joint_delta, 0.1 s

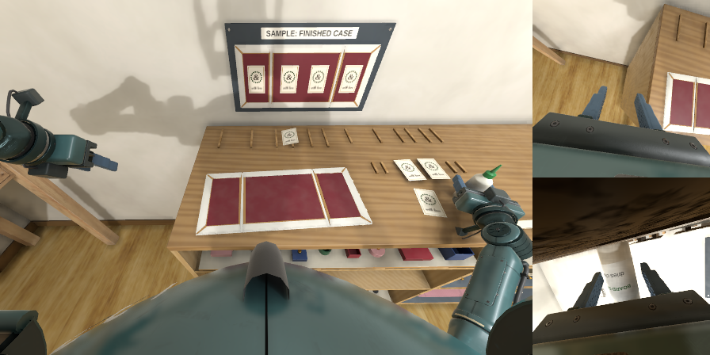R joints 1 12 43 95 45 -29 145, 475 -592 51, 89 -41 -17, 42 91 1, 66. L joints 104 91 -99 128 73 -70 41, 422 375 175, 51 1 -86, 1 -100 -1, 50. Torso joints 419. Base. Head 0 48. Camera 108 0 485, 67 0 -74, 0 -100 0

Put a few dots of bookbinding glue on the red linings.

R500500500499500500500464 B500500500 E500500
